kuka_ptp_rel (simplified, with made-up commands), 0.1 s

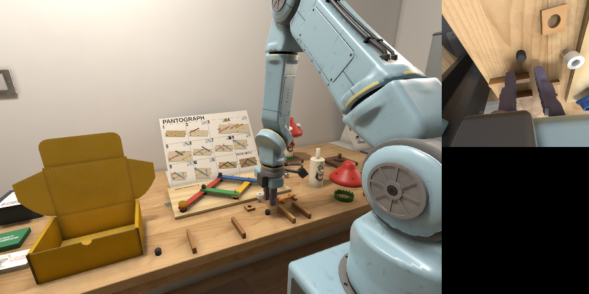R joints 94 40 4 135 -24 7 -70, 55 -358 51, 0 0 -100, -1 -100 0, 25. Torso joints 511. Base. Camera 377 144 403, -30 -91 -29, -94 33 -5

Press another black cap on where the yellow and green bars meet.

PTP_REL {A1 -0.79, A2 0.89, A3 -0.64, A4 0.07, A5 0.30, A6 -1.27, A7 0.65}
